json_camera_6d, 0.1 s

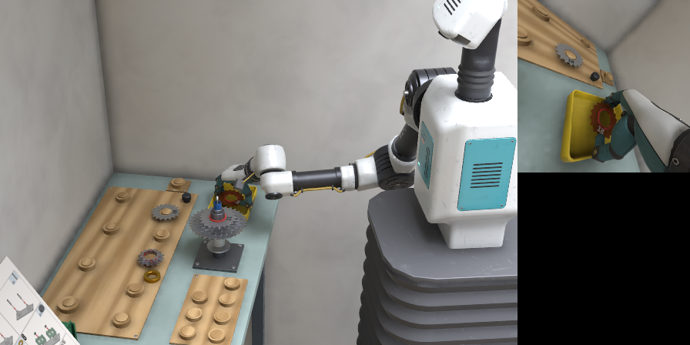R -69 77 2162, -4 75 66, -78 -44 45, 65, tips 16 16 107, 23 97 126, 4 94 125, -10 40 66, -21 39 60. Base. Camera 1208, 0 -85 -52
{"arm": {"position": [-0.069, 0.077, 2.162], "rotation": [-0.624, 0.499, -0.601, -0.781, -0.437, 0.447], "gripper": 0.065, "thumb": [0.016, 0.016, 0.107], "index": [0.023, 0.097, 0.126], "middle": [0.004, 0.094, 0.125], "ring": [-0.010, 0.040, 0.066], "little": [-0.021, 0.039, 0.060]}, "base": [0.000, 0.000, 0.000]}

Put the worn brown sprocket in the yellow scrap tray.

{"arm": {"position": [-0.069, 0.079, 2.163], "rotation": [-0.624, 0.498, -0.602, -0.780, -0.446, 0.439], "gripper": 0.065, "thumb": [0.016, 0.016, 0.107], "index": [0.018, 0.100, 0.123], "middle": [0.004, 0.095, 0.125], "ring": [-0.010, 0.040, 0.066], "little": [-0.021, 0.039, 0.060]}, "base": [0.000, 0.000, 0.000]}
